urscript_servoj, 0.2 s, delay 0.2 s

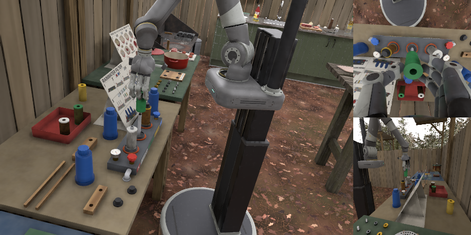R joints 39 21 41 129 -34 43 -63, 461 -13 280, 0 0 -100, 33 94 0, 41, tips 0 -31 175, 30 26 177, 0 33 178, -30 28 177. Torso joints 931. Base. Camera 536 1155 813, -18 -86 -48, -98 14 12
servoj([0.6838, 0.3629, 0.7233, 2.2537, -0.6015, 0.7575, -1.0957])
rq_move(187)
set_thumb([0.000, -0.031, 0.175])
set_index([0.030, 0.026, 0.177])
set_middle([0.000, 0.033, 0.178])
set_ring([-0.030, 0.028, 0.177])
set_torso([0.931])
set_base([0.000, 0.000, 0.0000])

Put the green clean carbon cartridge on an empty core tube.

servoj([0.6700, 0.3820, 0.7056, 2.2550, -0.6188, 0.7376, -1.0742])
rq_move(211)
set_thumb([0.000, -0.026, 0.174])
set_index([0.030, 0.027, 0.177])
set_middle([0.000, 0.025, 0.176])
set_ring([-0.030, 0.027, 0.177])
set_base([0.000, 0.000, -0.0002])
